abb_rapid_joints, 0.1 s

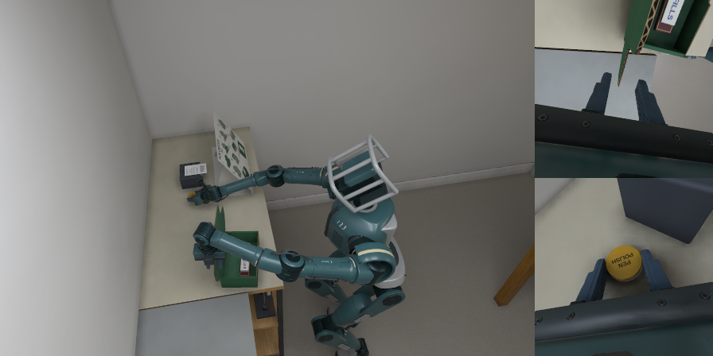R joints 79 24 -92 32 -143 48 74, 758 -428 15, 63 -52 -58, -64 -77 0, 48. L joints 110 8 -100 33 -70 103 -69, 609 136 224, -2 -5 -100, -100 8 2, 35. Torso joints 303. Base. Camera 424 957 1464, -3 -71 -70, -100 8 -4
T_ROB_R: MoveAbsJ [78.6,24.3,-92.4,31.7,-143.2,48.3,74.3], vmax, fine, tool0;
T_ROB_R: g_MoveTo 47.7;
T_ROB_L: MoveAbsJ [110.0,8.1,-100.3,33.3,-69.9,102.5,-68.7], vmax, fine, tool0;
T_ROB_L: g_MoveTo 34.6;
Set_torso [302.7];
Set_base [0.0,0.0,0.0];

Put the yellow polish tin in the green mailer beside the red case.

T_ROB_R: MoveAbsJ [82.5,31.2,-92.6,47.9,-144.3,57.8,77.5], vmax, fine, tool0;
T_ROB_R: g_MoveTo 44.3;
T_ROB_L: MoveAbsJ [110.1,8.3,-100.3,33.7,-69.8,102.5,-68.5], vmax, fine, tool0;
Set_base [0.0,0.1,0.0];
